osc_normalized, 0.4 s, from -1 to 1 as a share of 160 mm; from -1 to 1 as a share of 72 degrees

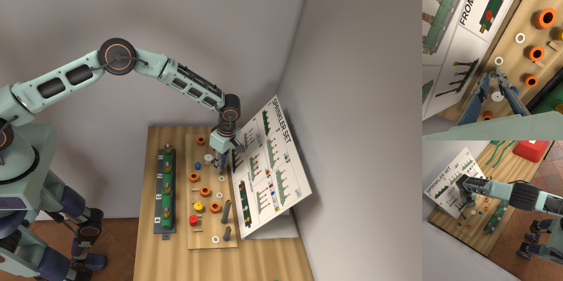R 653 135 43, -1 0 -100, -70 -72 0, 21. Base. Camera 507 -563 912, 10 69 -72, 100 -6 8

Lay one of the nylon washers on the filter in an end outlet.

[-0.266, 0.091, 0.223, 0.000, 0.000, 0.000, 0.73, 0.000, 0.000, 0.000]
